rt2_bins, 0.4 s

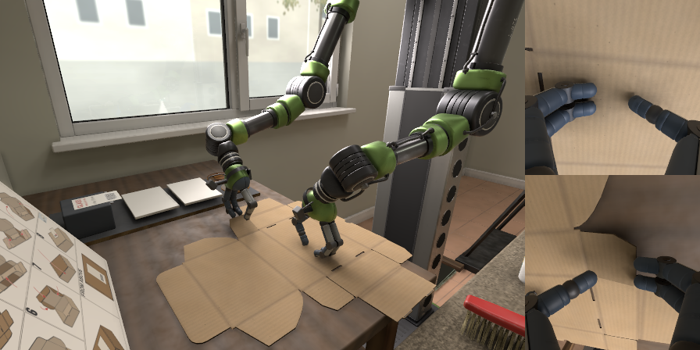R 570 -129 29, 0 20 -98, 2 -98 -20, 39, tips 0 -25 129, 12 31 132, -12 31 132. L 495 72 4, 13 0 -99, 2 -100 1, 34, tips 0 26 130, 12 -25 131, -12 -25 131. Base. Camera 926 487 410, -54 -77 -34, -82 57 -2

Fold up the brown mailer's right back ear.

0 127 146 147 153 128 129 201 128 128 128 128 124 127 128 123 126 128 128 128 128 128 128 171 128 128 128 128 128 128 128 128 128 128 128 128
